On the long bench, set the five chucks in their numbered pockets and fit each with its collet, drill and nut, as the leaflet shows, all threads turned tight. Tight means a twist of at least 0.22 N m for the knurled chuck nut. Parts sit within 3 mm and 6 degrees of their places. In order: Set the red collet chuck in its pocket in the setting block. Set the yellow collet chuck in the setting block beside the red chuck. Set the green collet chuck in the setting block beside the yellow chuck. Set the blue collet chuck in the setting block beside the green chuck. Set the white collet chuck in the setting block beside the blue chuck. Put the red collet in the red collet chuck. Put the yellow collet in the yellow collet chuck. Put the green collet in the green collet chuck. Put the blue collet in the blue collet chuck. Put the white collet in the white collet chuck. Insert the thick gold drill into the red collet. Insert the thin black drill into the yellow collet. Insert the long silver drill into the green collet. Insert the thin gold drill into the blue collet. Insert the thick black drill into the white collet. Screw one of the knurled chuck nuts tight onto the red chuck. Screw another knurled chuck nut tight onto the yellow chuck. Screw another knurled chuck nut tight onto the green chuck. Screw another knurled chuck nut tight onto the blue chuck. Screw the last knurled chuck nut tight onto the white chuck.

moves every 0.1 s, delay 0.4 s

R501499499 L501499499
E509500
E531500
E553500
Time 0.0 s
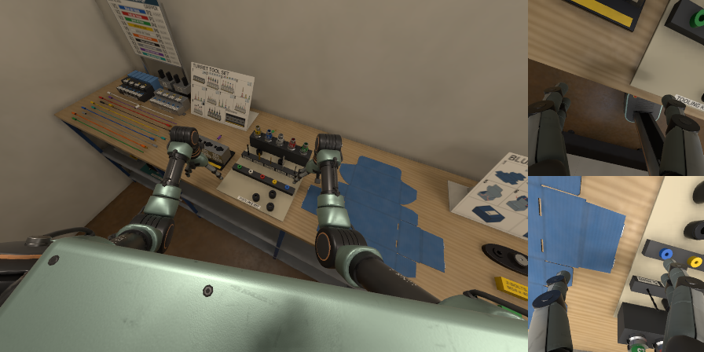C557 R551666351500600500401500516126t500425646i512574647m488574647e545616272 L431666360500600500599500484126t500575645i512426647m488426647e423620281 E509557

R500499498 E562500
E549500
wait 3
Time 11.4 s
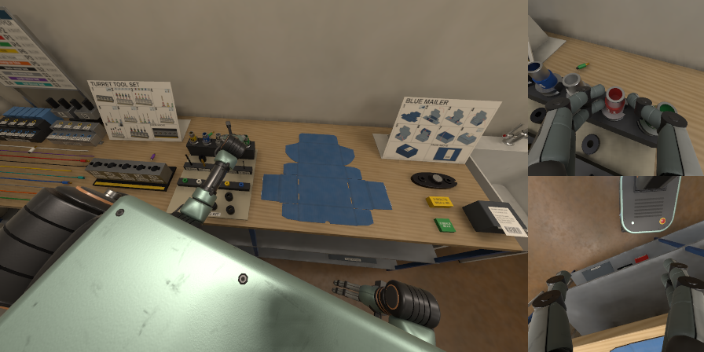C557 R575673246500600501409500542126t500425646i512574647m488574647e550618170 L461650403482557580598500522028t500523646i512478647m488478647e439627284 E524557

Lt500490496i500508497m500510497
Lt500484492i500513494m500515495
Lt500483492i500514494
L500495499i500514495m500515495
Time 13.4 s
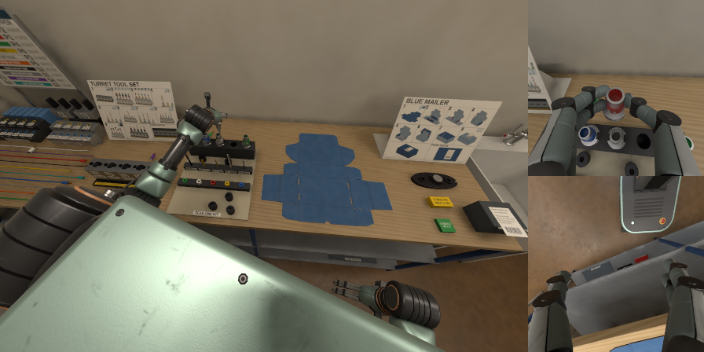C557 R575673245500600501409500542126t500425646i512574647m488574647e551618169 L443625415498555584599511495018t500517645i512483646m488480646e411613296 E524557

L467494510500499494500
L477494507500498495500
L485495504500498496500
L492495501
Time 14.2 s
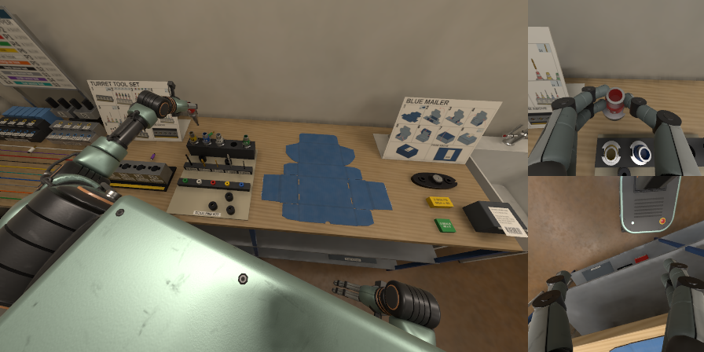C557 R576673245500600501409500542126t500425646i512574647m488574647e551618169 L414623425509558581599500488018t500517645i512483646m488480646e389590300 E524557

hold
L503497498
hold
hold
hold
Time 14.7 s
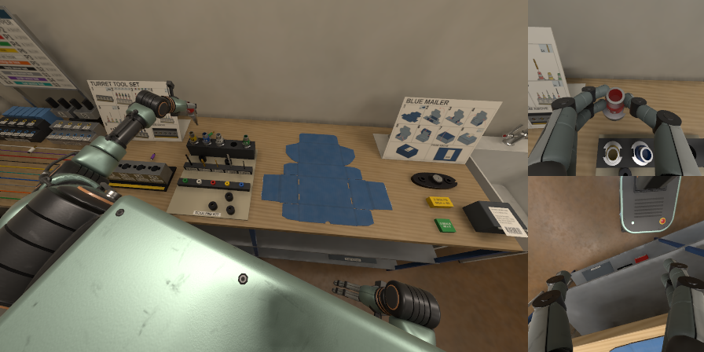C557 R575673245500600501409500542126t500425646i512574647m488574647e551618169 L413622425509558581599500489018t500517645i512483646m488480646e388589300 E524557

B498502503
B493510513
B484522528
B475533543
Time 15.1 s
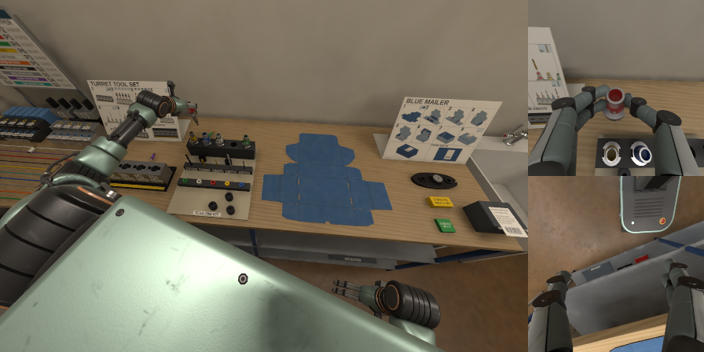C557 R575673245500600501409500542126t500425646i512574647m488574647e551618169 L414622425509558581599500489018t500517645i512483646m488480646e389589300 E524557

B468542555
B464547562
B462549564
R502500499 B464546561
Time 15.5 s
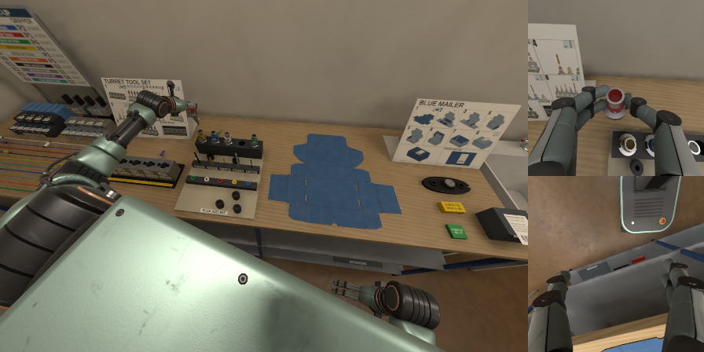C557 R574673245499600501409499542126t500425646i512574647m488574647e549618167 L413622425509558581599501489018t500517645i512483646m488480646e388589301 E524557

B470539552
B476531543
B486519527
B494508512
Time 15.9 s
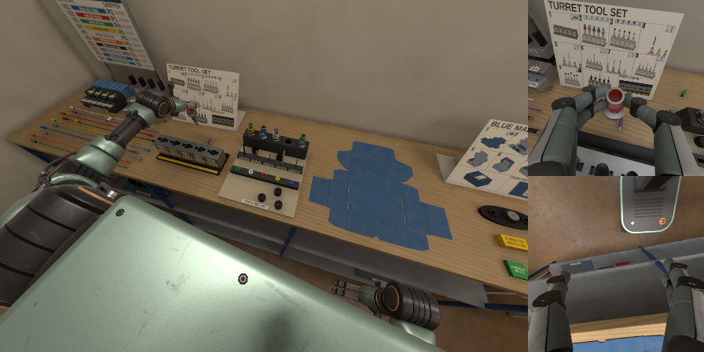C557 R576672245501600501409501542126t500425646i512574647m488574647e554618167 L414623425509558581599500489018t500517645i512483646m488480646e395589302 E524557

hold
hold
hold
hold
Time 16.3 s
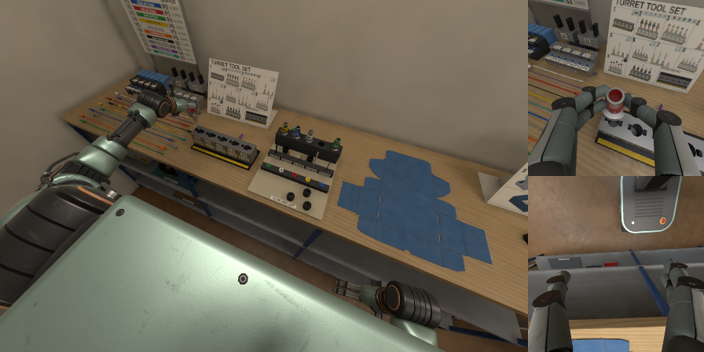C557 R577672246501600501409501542126t500425646i512574647m488574647e555618169 L415622425510558581599500488018t500517645i512483646m488480646e392590302 E524557

hold
hold
hold
hold
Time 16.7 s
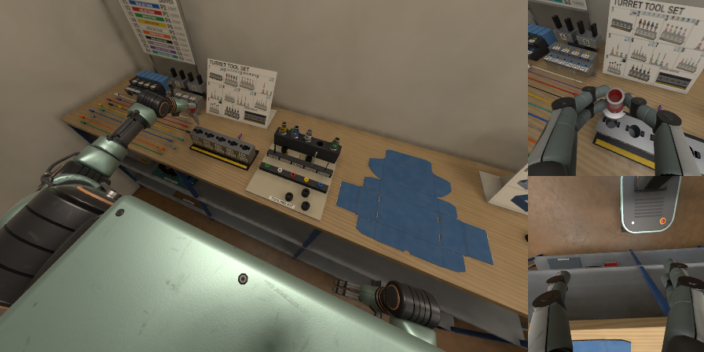C557 R575673245500600501409500542126t500425646i512574647m488574647e550618169 L414622425509558581599501488018t500517645i512483646m488480646e387590300 E524557

hold
L501497498
L499499498499502500500
L499503498497504501500
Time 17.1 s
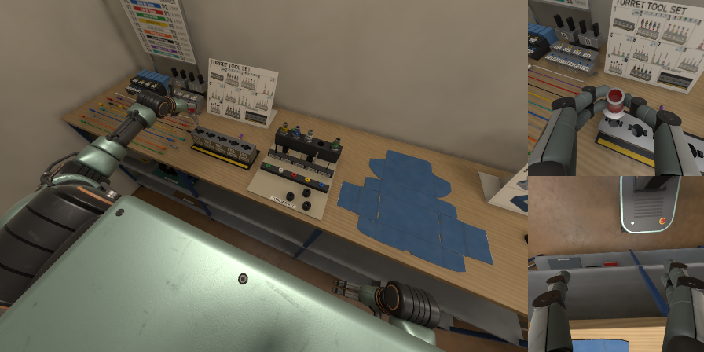C557 R576673245501600501409500542126t500425646i512574647m488574647e552618169 L414623425509558581599500489018t500517645i512483646m488480646e389589300 E524557

L500513499495506502500
L501524499494507502500
L501531499496505502500
L501534498499502501500
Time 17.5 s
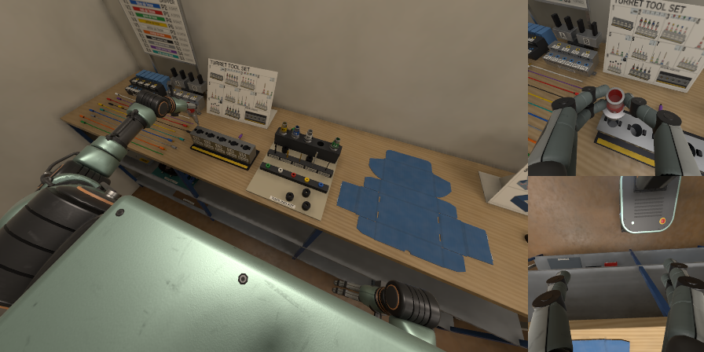C557 R575673245500600501409500542126t500425646i512574647m488574647e551618169 L414623425511559580599500487018t500517645i512483646m488480646e389589300 E524557

L501532497
L500524497
L500515498
L501508498
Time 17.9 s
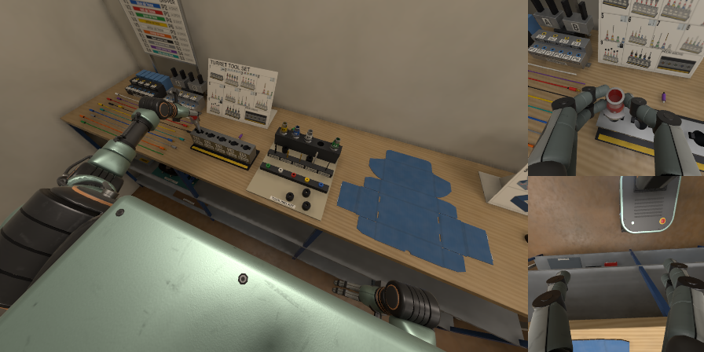C557 R576673245500600501409500542126t500425646i512574647m488574647e551618169 L414635425515565575598502479018t500517645i512483646m488480646e394594302 E524557

L501502498
hold
hold
hold
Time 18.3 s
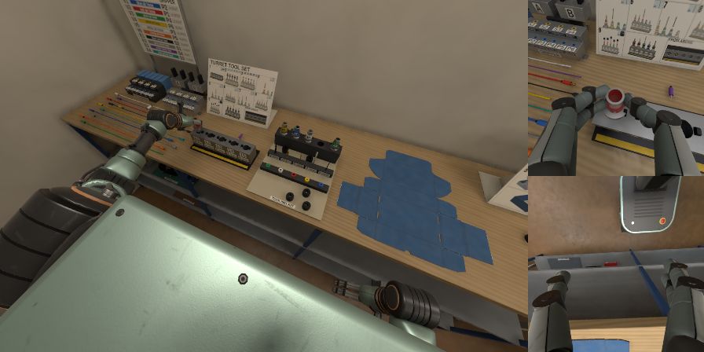C557 R576673245500600501409500542126t500425646i512574647m488574647e551618169 L414645425515564575598501479018t500517645i512483646m488480646e399599302 E524557

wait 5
L499496498
hold
L500496498
hold
hold
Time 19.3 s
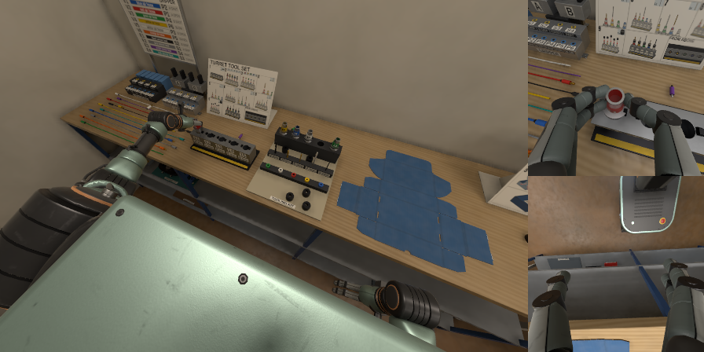C557 R576673245500600501409500542126t500425646i512574647m488574647e551618169 L414646425515564575598502479018t500517645i512483646m488480646e399600302 E524557

L501497498500499500500
L501497498500497500500
L501498497500496501500
L501498497499495501500
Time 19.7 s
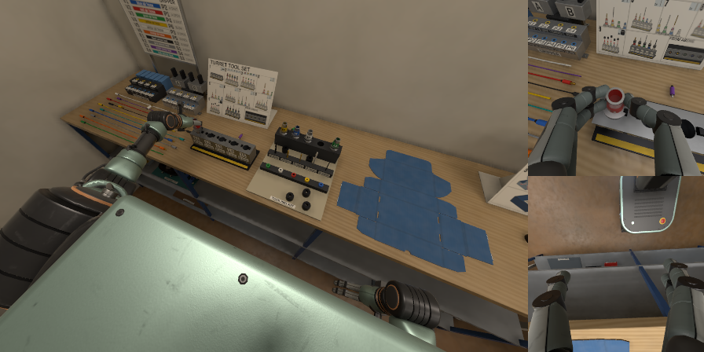C557 R576673245500600501409500542126t500425646i512574647m488574647e551618169 L413646425515564575598502479018t500517645i512483646m488480646e399600302 E524557

L501498497499496501500
L501497498500497501500
L501498498
L501499498
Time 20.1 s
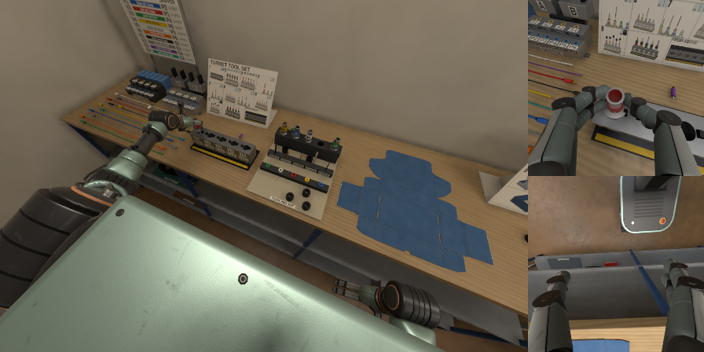C557 R576673245500600501409500542126t500425646i512574647m488574647e551618169 L413646425512565575598502482018t500517645i512483646m488480646e399600302 E524557

L501500498
L500501498
L500501498
L501502498
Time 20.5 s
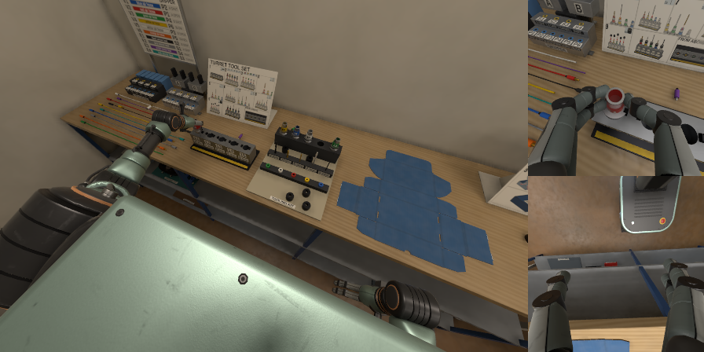C557 R576673245500600501409500542126t500425646i512574647m488574647e551618169 L413646425508566575599503487018t500517645i512483646m488480646e400601302 E524557

hold
hold
hold
L500498498t500488495i500510496m500511496
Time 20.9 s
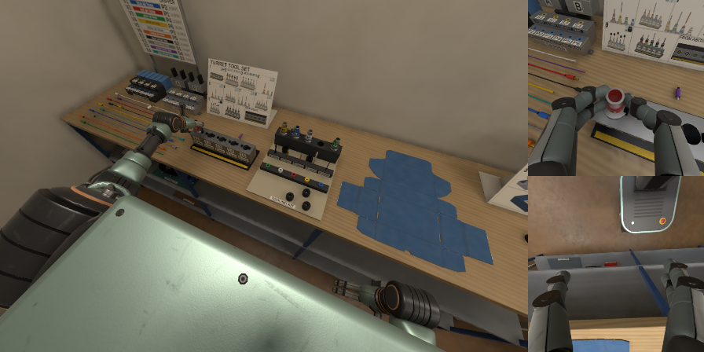C557 R576673245500600501409500542126t500425646i512574647m488574647e551618169 L413648425508565575599503487018t500517645i512483646m488480646e401602302 E524557

Lt500496499i500503499m500504499
Lt500501500i500499500m500499500
Lt500502500i500498500m500498500
Lt500503500i500497500m500497500
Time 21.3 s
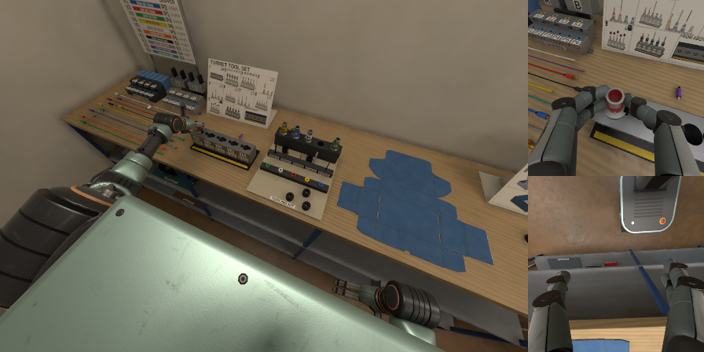C557 R576673245500600501409500542126t500425646i512574647m488574647e551618169 L414649425508565575599503487018t500517645i512483646m488480646e401602302 E524557

Lt500503500i500496500m500496500
L501499498t500507500i500493500m500494500
Lm500497500
hold
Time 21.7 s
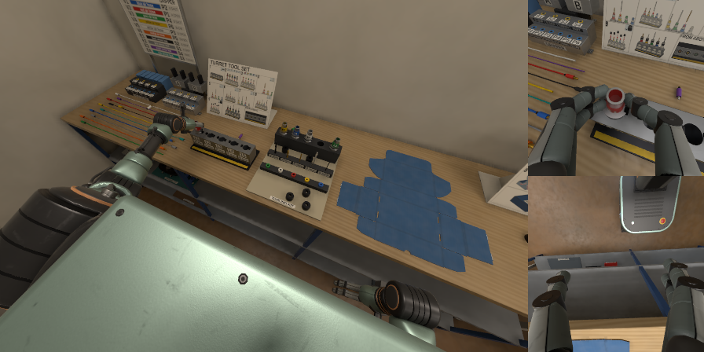C557 R575673245500600501409500542126t500425646i512574647m488574647e551618169 L413649425508565575599503487022t500519646i512482647m488478647e401602302 E524557

Lt500502500i500498500
L500497498
L500491498
L500484499
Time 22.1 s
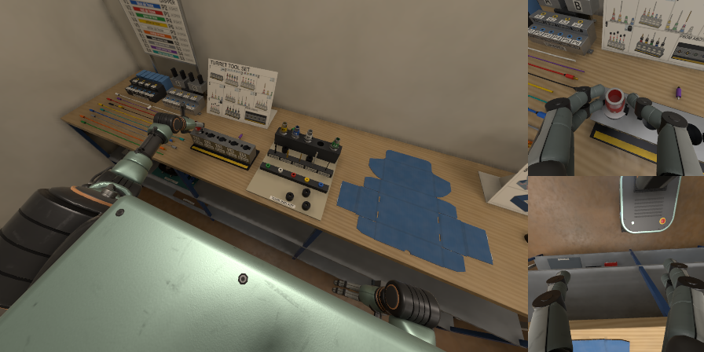C557 R575673246500600501409500542126t500425646i512574647m488574647e551618169 L413649425508565575599503487034t500525646i512476647m488473647e401602302 E524557

L501481499
L501481499
L502485498
L505489498
